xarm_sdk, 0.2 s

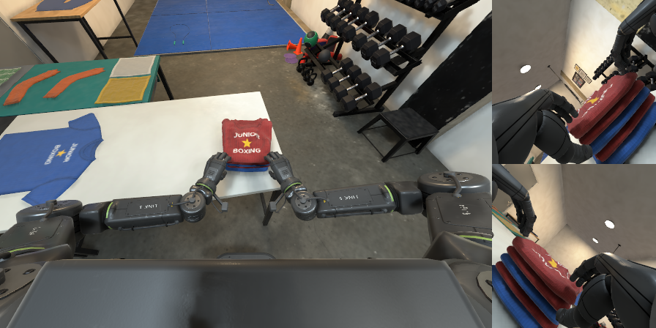R 450 -85 110, 64 24 -73, 68 26 68, 43, tips 13 11 104, 18 67 105, 3 67 105, -10 68 102, -23 69 92. L 449 71 109, 64 -22 -73, -69 24 -68, 44, tips 13 -11 105, 18 -67 105, 3 -67 105, -11 -68 102, -23 -70 92. Base. Head 0 57. Camera 123 0 621, 55 0 -84, 0 -100 0
right.set_servo_cartesian([449.7, -85.2, 110.3, 136.8, 0.0, 110.5])
right.set_gripper_position(457)
right.move_thumb(12.5, 11.4, 104.2)
right.move_index(17.7, 67.3, 105.0)
right.move_middle(3.2, 67.3, 105.1)
right.move_ring(-10.3, 67.8, 102.0)
right.move_little(-22.8, 69.2, 92.0)
left.set_servo_cartesian([448.8, 71.3, 109.1, -137.0, 0.1, -109.3])
left.set_gripper_position(461)
left.move_thumb(12.8, -11.0, 104.6)
left.move_index(17.7, -67.3, 105.2)
left.move_middle(3.2, -67.2, 105.3)
left.move_ring(-10.8, -67.7, 101.9)
left.move_little(-23.1, -69.5, 91.9)
base.move(0.0, 0.0, 0.0)
head.move(-0.1, 56.7)

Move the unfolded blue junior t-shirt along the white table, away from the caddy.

right.set_servo_cartesian([443.3, -89.2, 120.2, 139.8, 0.0, 110.0])
right.set_gripper_position(460)
right.move_thumb(12.6, 11.1, 104.2)
right.move_index(17.6, 67.5, 105.0)
right.move_middle(3.2, 67.4, 105.1)
right.move_ring(-10.3, 68.0, 102.0)
right.move_little(-22.8, 69.3, 91.9)
left.set_servo_cartesian([443.4, 75.8, 120.5, -139.6, 0.0, -108.8])
left.move_thumb(13.1, -10.9, 104.6)
left.move_index(17.7, -67.5, 105.2)
left.move_middle(3.2, -67.4, 105.4)
left.move_ring(-10.8, -67.8, 101.9)
left.move_little(-23.0, -69.5, 91.9)
